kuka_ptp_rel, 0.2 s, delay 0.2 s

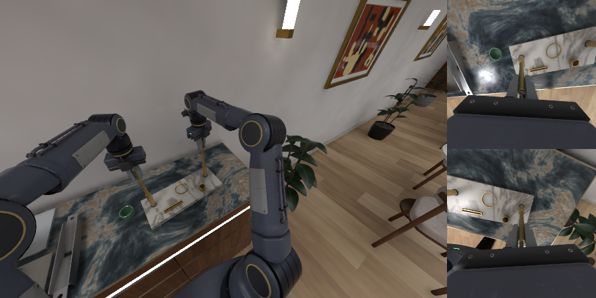R joints -2 35 5 60 -23 87 164, 566 -247 238, 0 0 -100, 40 -92 0, 12. L joints -29 41 -5 63 -15 85 -163, 534 41 238, 0 0 -100, -19 -98 0, 12. Torso joints 584. Base. Camera 46 -46 687, 65 -40 -65, -53 -85 0

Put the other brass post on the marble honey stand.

R: PTP_REL {A1 -0.02, A2 0.05, A3 0.01, A4 -0.19, A5 0.00, A6 0.14, A7 -0.03}
R: GRIP(27.4)
L: GRIP(27.3)
